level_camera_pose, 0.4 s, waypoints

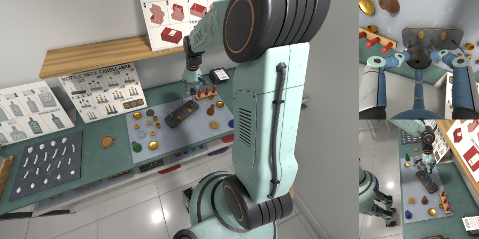R 62 518 534, 2 100 6, -98 3 -22, 43, tips 0 -29 145, 27 16 145, -24 13 145. Base. Head -20 57. Camera 746, 0 84 54, 100 0 0
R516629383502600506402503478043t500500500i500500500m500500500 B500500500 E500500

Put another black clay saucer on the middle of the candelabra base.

R505630379502600506402503478028t500508497i490493496m512495495
